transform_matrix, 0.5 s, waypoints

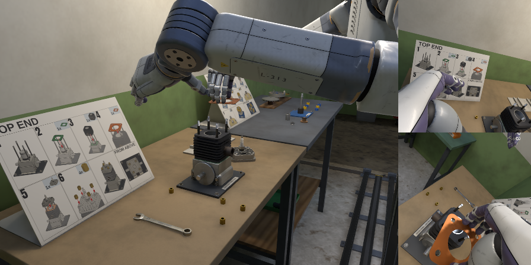R 478 -69 267, 2 0 -100, 8 100 0, 69, tips 14 9 125, 21 92 126, 4 95 126, -12 88 122, -27 90 109. L 491 382 365, -7 -82 -57, -100 9 0, 96, tips 15 12 123, 21 -106 124, 4 -106 125, -13 -107 122, -28 -104 102. Base. Camera 269 975 469, 26 -92 -29, -96 -28 0
right matrix: -0.996 0.084 0.017 0.478 0.084 0.996 -0.004 -0.069 -0.018 -0.002 -1.000 0.267; gripper: 0.069; thumb: 0.014 0.009 0.125; index: 0.021 0.092 0.126; middle: 0.004 0.095 0.126; ring: -0.012 0.088 0.122; little: -0.027 0.090 0.109
left matrix: -0.052 -0.996 -0.074 0.491 -0.572 0.091 -0.815 0.382 0.819 0.000 -0.574 0.365; gripper: 0.096; thumb: 0.015 0.012 0.123; index: 0.021 -0.106 0.124; middle: 0.004 -0.106 0.125; ring: -0.013 -0.107 0.122; little: -0.028 -0.104 0.102
base: 0.000 0.000 0.000

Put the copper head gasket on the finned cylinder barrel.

right matrix: -0.966 0.257 0.035 0.499 0.257 0.966 -0.004 0.015 -0.035 0.006 -0.999 0.243; gripper: 0.055; thumb: 0.016 0.034 0.122; index: 0.021 0.076 0.126; middle: 0.004 0.086 0.125
left matrix: -0.052 -0.996 -0.073 0.491 -0.571 0.090 -0.816 0.382 0.819 -0.001 -0.573 0.365
